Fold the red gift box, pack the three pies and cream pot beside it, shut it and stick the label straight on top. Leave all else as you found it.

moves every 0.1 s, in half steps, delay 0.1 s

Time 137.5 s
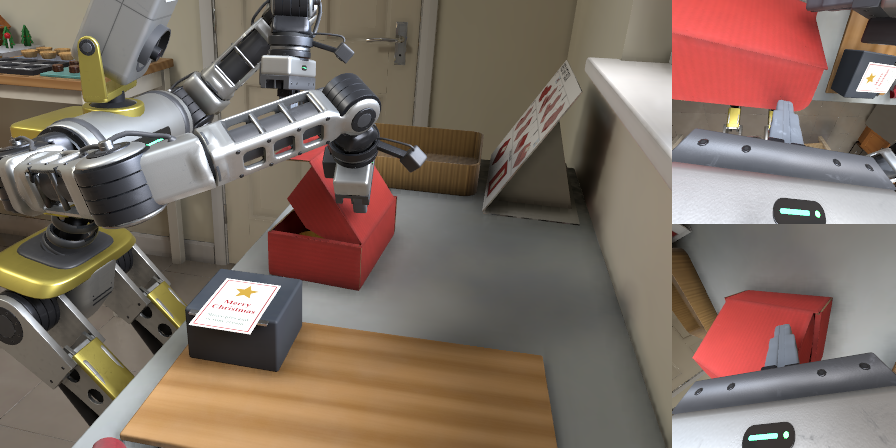C523 R513591468511585552488553416000e443562412 L483571483497598481468481407000e480528565

hold
hold
R496502501 L500510500
R493506503 L500520500498500498500
R493508503 L496528501496498489500
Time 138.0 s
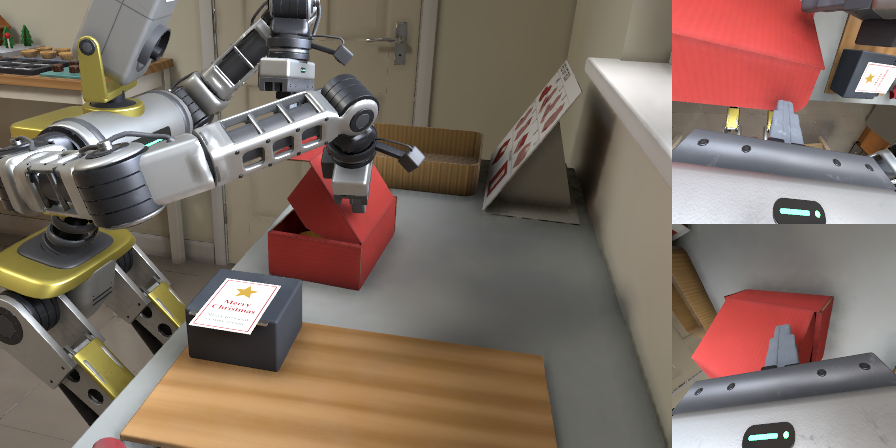C523 R512591469511585552488553416000e442562411 L483572483497598481468481407000e480529565

R494506501 L493530503493496481500
R493504503 L492534503491494476500
R493504503 L493538503493496479500
R494506501 L496540501494496483500
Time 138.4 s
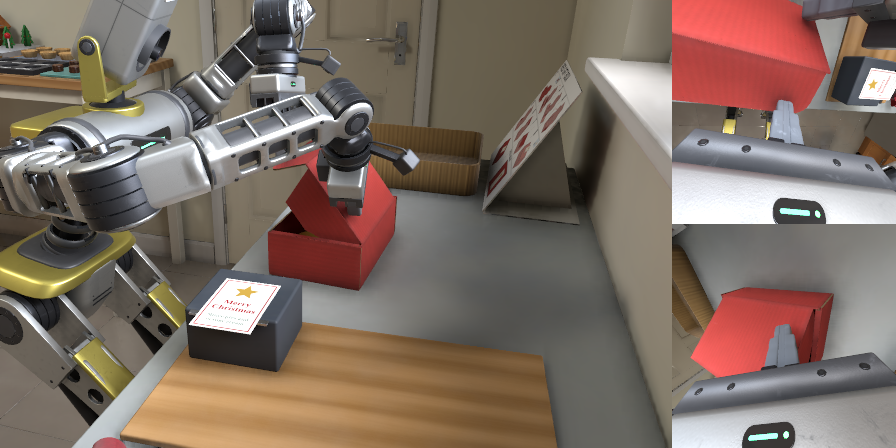C523 R511593469512585552488553416000e441563410 L482579484512596476468481407000e478527569

R496506501 L500542500497498490500e493496503
R496504501e496496497 L504542499499498496500
R496504501 L510542497
R496504501 L515538496
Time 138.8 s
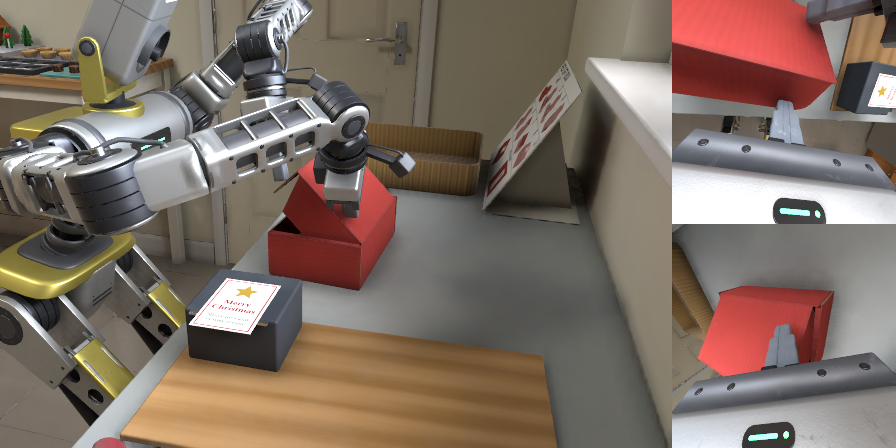C523 R510594470511585552488553416000e440563409 L482588484518595474468480407000e478527569

R498506502 L517532496
R498504500 L513516496
hold
L502500498
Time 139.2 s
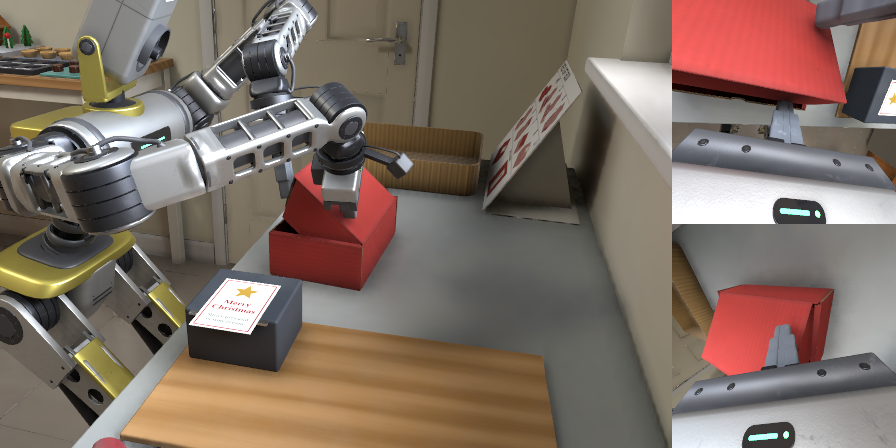C523 R509594470512585552488553416000e440563409 L484593483518595474468481407000e480529568

hold
R498504502 L500502500
R493508503500498502500 L500514500
R489512504500496502500 L498526500
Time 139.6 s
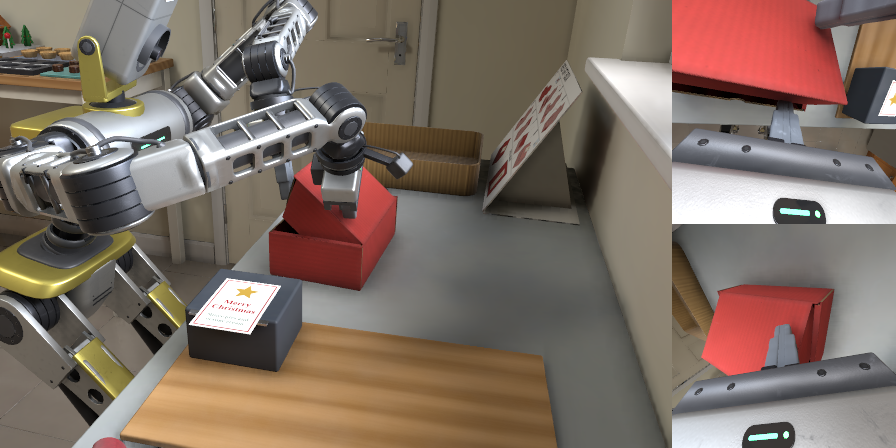C523 R509594470512585552488553416000e440563409 L484594483518595474468481407000e480529568

R487514504496496501500 L496532501
R487516504494498501500 L494532501
R489520504492500503500 L496522501
R492522503489500504500 L496510501
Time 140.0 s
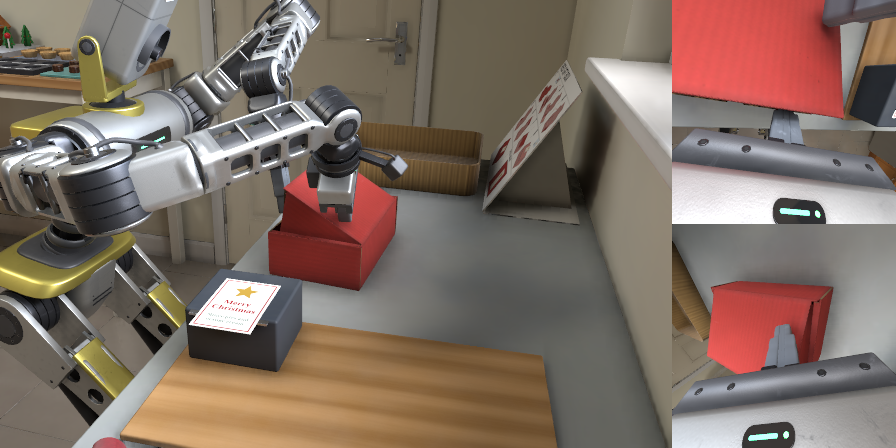C523 R507597470511586549489550414000e439563408 L483600483518595474468481407000e482530567

R493524503487498504500 L488498510
R493526503487498504500 L479488521
R496526501488500502500 L472474538e480480538
R498526502490500503500 L474464555e475480557
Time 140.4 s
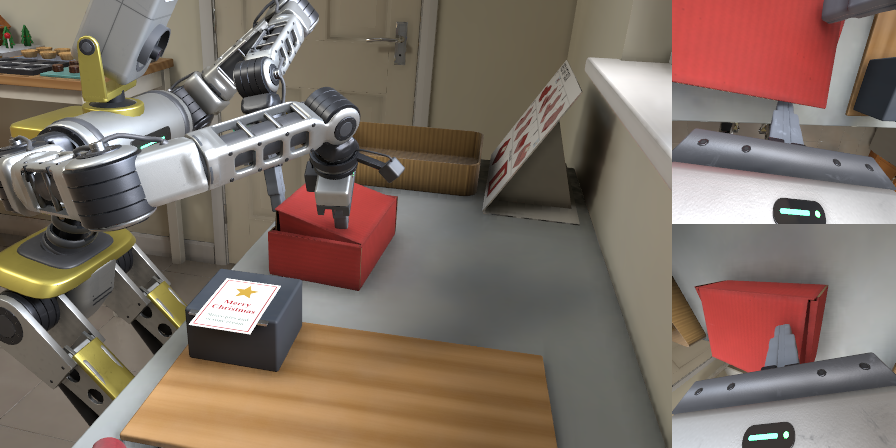C523 R506600471509590542489542410000e441562410 L479598488518595474468481407000e480528571

R500524500490500503500 L482456570
R502526500 L496454582
R502520500496500501500 L509456590
L517462589
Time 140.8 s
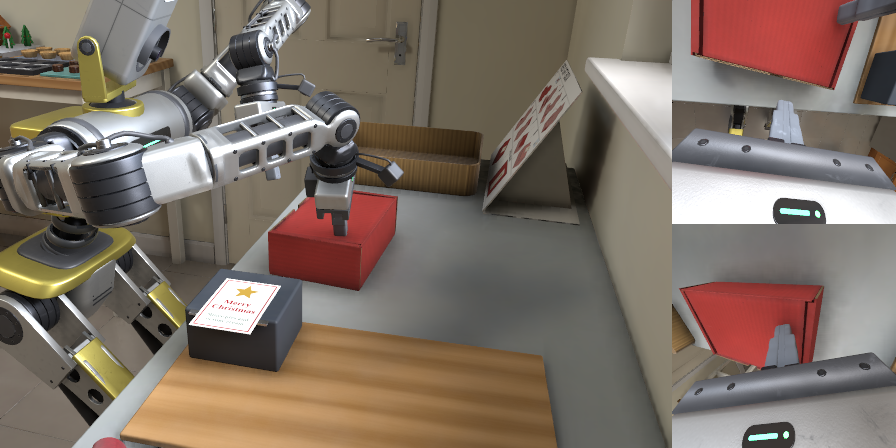C523 R506603471509592537488538408000e442562411 L477589505519595473468480407000e475529591

R500500500 L524472582e479530586
R498480500 L524482570e480528570
R492450497498502498500 L514492542
R481428491499502494500
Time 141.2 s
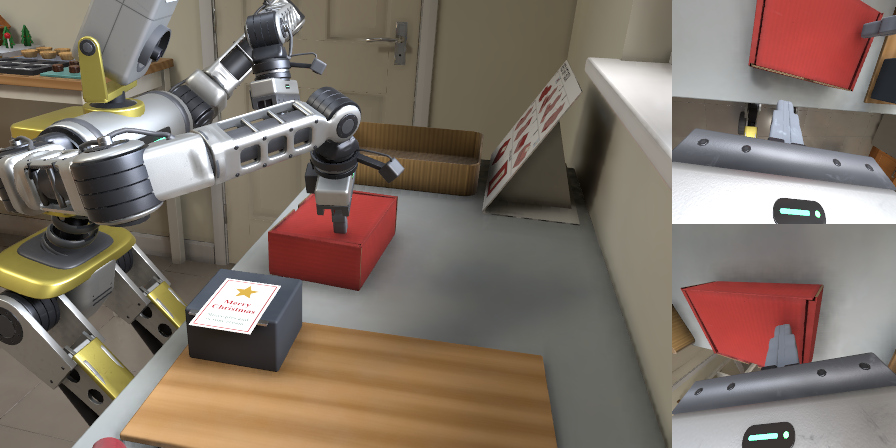C523 R505598471509593536488537408000e441560411 L481584519518595473468480407000e472535606

R462434480499502490500e459468476
R447448472500504488500e441474461
R440452469498504486500
R440452469498504486500
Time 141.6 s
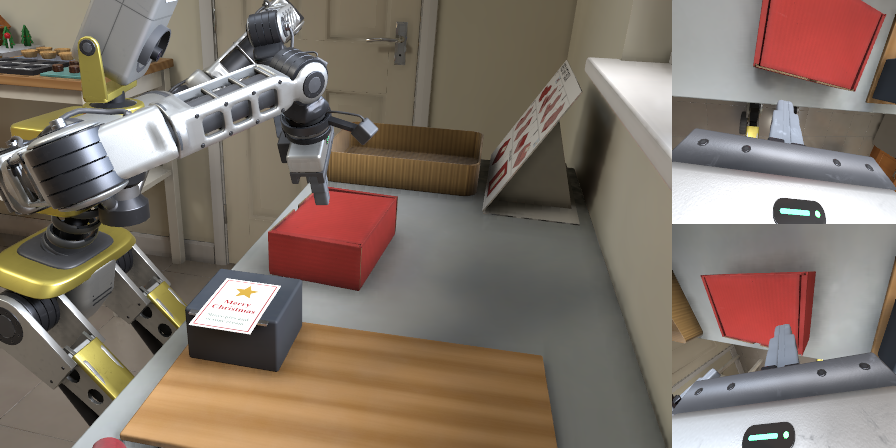C523 R495585466518592535489538408000e430554404 L481584519518595474468481407000e472535606

R440454469498504486500
R444458472498502486500
R464474483499502492500
R487492494 L502500500
